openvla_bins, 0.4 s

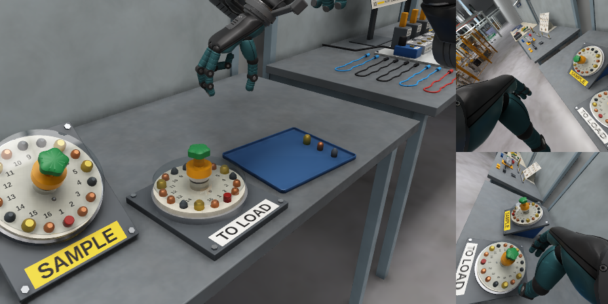R 4 -129 821, -2 89 46, -96 12 -27, 66, tips 15 6 124, 23 87 126, 6 87 125, -10 40 66. L 156 -210 555, -1 88 47, 68 -34 65, 96, tips 15 12 123, 21 -106 124, 4 -106 125, -13 -107 122. Base. Camera 507, 1 -88 -47

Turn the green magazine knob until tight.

done
